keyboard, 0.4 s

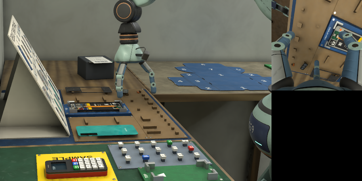R 5 383 1402, 9 99 -13, -99 8 -7, 129, tips 0 -73 147, 63 36 147, -63 36 147. Base. Camera 435, 1 26 96, 100 -6 0

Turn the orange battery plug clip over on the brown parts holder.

> d52 r1 w81 q4
